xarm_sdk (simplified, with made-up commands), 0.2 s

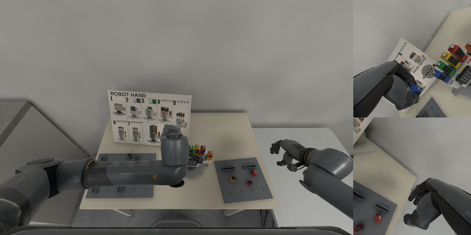R 391 -424 177, 0 0 -100, 100 -1 0, 33, tips 16 22 124, 26 71 125, 6 72 125, -13 40 66. L 422 31 234, 5 29 -96, -99 13 -1, 18, tips 17 -30 123, 25 -64 124, 6 -65 124, -13 -42 57. Base. Head 0 53. Camera 125 0 800, 61 0 -79, 0 -100 0
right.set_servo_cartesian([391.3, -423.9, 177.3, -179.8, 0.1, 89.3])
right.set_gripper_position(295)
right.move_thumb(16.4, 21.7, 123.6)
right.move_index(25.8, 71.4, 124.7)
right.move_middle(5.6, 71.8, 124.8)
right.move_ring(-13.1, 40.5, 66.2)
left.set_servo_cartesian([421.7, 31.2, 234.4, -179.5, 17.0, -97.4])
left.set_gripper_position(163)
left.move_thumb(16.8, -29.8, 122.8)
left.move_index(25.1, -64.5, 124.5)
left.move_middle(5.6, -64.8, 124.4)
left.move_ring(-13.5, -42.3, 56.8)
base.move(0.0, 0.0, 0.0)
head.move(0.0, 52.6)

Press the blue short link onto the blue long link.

right.set_servo_cartesian([391.2, -423.7, 177.1, -179.8, 0.1, 89.3])
right.set_gripper_position(297)
right.move_thumb(16.5, 21.6, 123.6)
right.move_index(25.8, 72.0, 124.7)
right.move_middle(5.6, 72.2, 124.7)
right.move_ring(-13.3, 40.4, 66.3)
left.set_servo_cartesian([422.4, -17.6, 244.1, -179.5, 17.0, -93.4])
left.set_gripper_position(31)
left.move_thumb(17.8, -40.5, 119.8)
left.move_index(24.7, -59.1, 123.0)
left.move_middle(5.6, -59.2, 122.6)
left.move_ring(-13.3, -41.9, 57.0)
base.move(0.1, 0.0, 0.0)
